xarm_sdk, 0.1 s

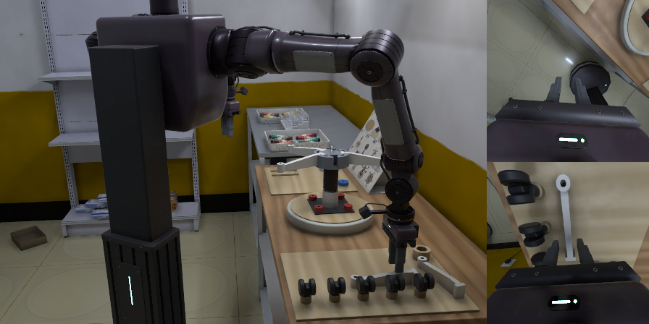R 189 -576 71, -1 0 -100, 86 50 -1, 35. L 519 104 279, 0 0 -100, -44 -90 0, 25. Base. Camera -927 -746 693, 84 46 -30, 47 -88 -3
right.set_servo_cartesian([189.2, -576.4, 70.6, -179.6, -0.2, 120.3])
right.set_gripper_position(273)
left.set_servo_cartesian([519.4, 103.7, 278.8, -180.0, 0.2, -26.0])
left.set_gripper_position(191)
base.move(0.0, 0.0, 0.0)

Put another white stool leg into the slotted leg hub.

right.set_servo_cartesian([189.2, -576.8, 70.7, -179.5, -0.2, 120.5])
left.set_servo_cartesian([519.1, 103.6, 279.1, -180.0, 0.1, -25.9])
base.move(0.1, 0.1, 0.0)
